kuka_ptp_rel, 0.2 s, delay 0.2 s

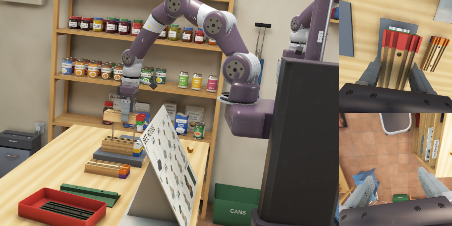R joints -24 -3 23 108 0 52 24, 345 -58 357, 0 0 -100, 0 100 0, 94. L joints 61 36 22 88 -1 33 21, 269 562 173, 0 1 -100, -99 16 0, 58. Torso joints 893. Base. Camera -1407 432 611, 97 -2 -24, 1 -99 10

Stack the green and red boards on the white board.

L: PTP_REL {A1 -0.01, A2 0.27, A3 0.07, A4 -0.16, A5 -0.01, A6 -0.19, A7 0.02}
L: GRIP(46.3)
